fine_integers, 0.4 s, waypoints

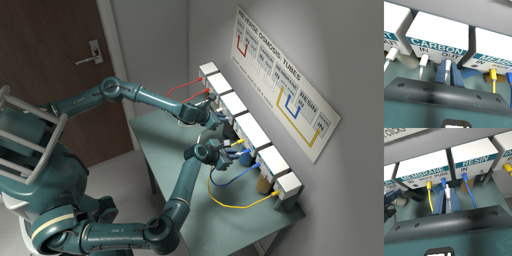R 680 -168 245, 81 0 -59, 0 -100 0, 12. L 740 19 210, 79 0 -62, 0 -100 0, 12. Base. Camera 245 -683 1339, 26 52 -82, 90 -44 0
68001,-16831,24499,-27970,24,-14250,1203,73998,1901,21021,28251,-69,13727,1203,0,0,0

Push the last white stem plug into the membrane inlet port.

68151,-16869,24363,-27979,24,-14218,0,75256,1832,20991,28142,-103,13890,16,12,1,0
